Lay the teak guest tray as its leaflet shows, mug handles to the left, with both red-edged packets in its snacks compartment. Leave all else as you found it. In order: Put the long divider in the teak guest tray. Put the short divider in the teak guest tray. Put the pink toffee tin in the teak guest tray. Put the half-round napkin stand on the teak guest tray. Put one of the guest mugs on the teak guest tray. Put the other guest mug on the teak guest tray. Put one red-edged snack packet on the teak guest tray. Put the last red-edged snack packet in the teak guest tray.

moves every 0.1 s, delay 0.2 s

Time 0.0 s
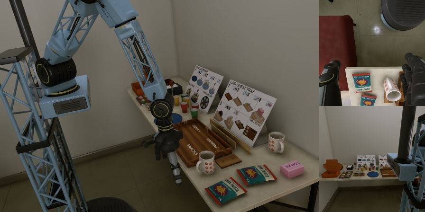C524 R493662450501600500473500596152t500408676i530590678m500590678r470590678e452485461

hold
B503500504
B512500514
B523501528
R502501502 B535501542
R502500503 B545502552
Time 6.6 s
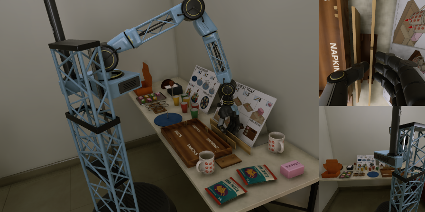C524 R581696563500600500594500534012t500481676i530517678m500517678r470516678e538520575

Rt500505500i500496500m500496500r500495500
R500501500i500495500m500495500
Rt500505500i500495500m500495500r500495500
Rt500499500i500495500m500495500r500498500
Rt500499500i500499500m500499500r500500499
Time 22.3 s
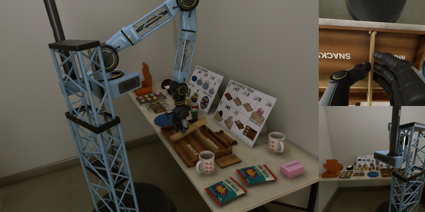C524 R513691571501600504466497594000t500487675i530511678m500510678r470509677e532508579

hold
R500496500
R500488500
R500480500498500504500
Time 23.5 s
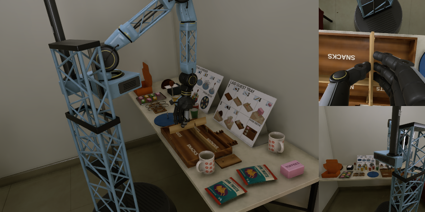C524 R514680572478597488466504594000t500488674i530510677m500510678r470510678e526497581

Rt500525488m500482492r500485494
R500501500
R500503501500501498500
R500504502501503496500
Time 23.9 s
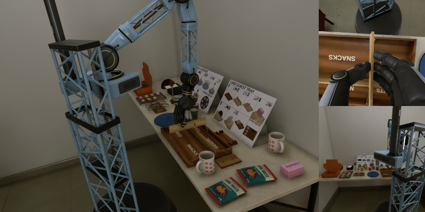C524 R513680572476596487466504594000t500488675i530510677m500510678r470510678e526497581

R500504502501503496500
R500504501501503496500
R500506501
R500508501
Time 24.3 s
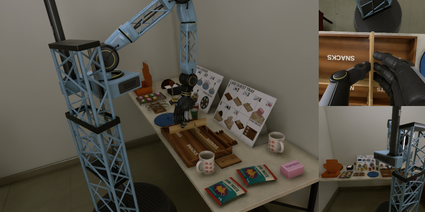C524 R513681573479597488468504595000t500487675i530510677m500510678r470510678e526498582

R500508500
R500507500
R498505499
R498503499
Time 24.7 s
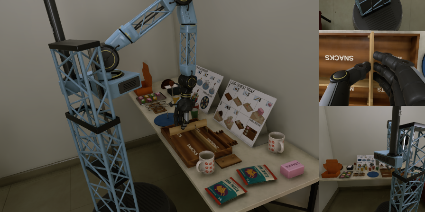C524 R514684573481598489470505595000t500487675i530510677m500510678r470511678e527501584

R499505499500500502500
R502508500499500504500
R504507500
R504503501
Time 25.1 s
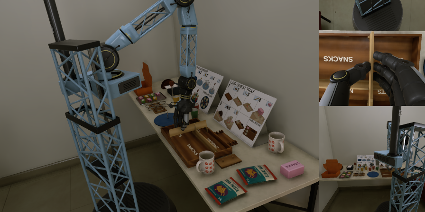C524 R513686573481598489470505595000t500487675i530510677m500510678r470511678e529503584

R501503500502500498500i500485493m500482491r500484492
R500505499504500496500
R500505498506500498500
R501502498508500501500
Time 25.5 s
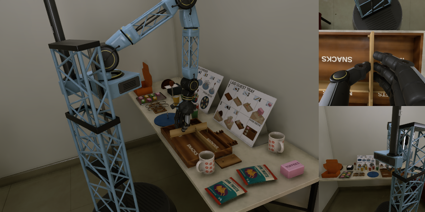C524 R514689573478597489470504595000t500487675i530510677m500510678r470511678e530506582

R501501496510500503500
R501502496511500503500e506506436
R501503498508500502500
R501504500
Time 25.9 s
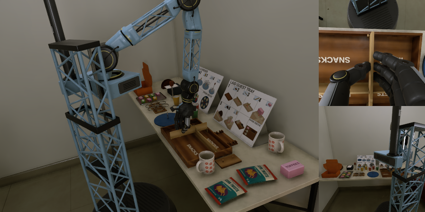C524 R514690572478597499470494595000t500487675i530510677m500510678r470510678e533507567

R500503501
R500502500
R500502499
R500502498
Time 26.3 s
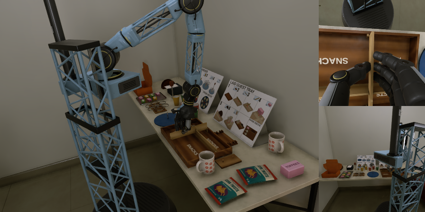C524 R514691572476597505470488595000t500487675i530510677m500510678r470510678e535509557

R500502499
R500503500
hold
hold
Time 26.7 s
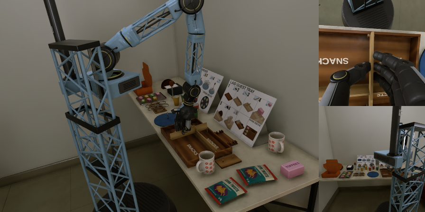C524 R514692571476597505470487594000t500488675i530510677m500510678r470510678e535509556

hold
R502499501499500502500
R502497501498500504500
R503498502
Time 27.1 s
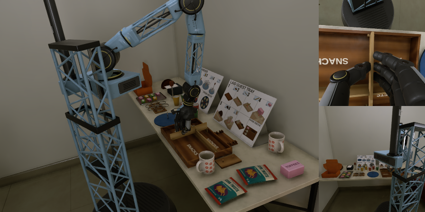C524 R514692571476597506470487594000t500487675i530510678m500510678r470510678e535509556

R502501503
R500502502
R499502501
R499502499
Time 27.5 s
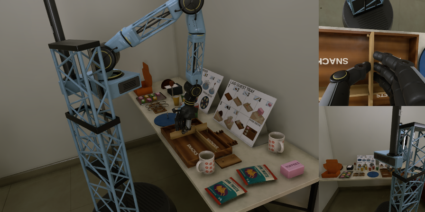C524 R514691572473596504470488595000t500487675i530511678m500510678r470510678e535509557

R500501497
R502501498
R503501499
R502502501
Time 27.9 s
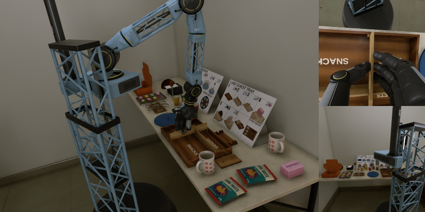C524 R514691571474596504470488595000t500487675i530510678m500510678r470510678e535509557

R501502501
R501503501
R501504501
hold
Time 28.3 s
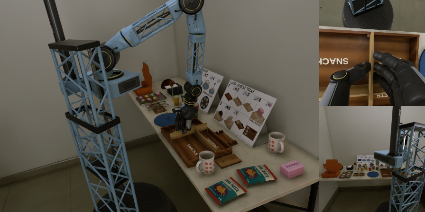C524 R514691571473596504470488595000t500487675i530511678m500510678r470510678e535509556

hold
hold
R502501502
R502500502
R501500502
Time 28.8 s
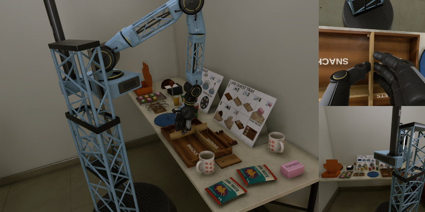C524 R514692571474596504470488595000t500487675i530511678m500510678r470510677e535510556

R499500501
R500500499
R500500497
R502501498
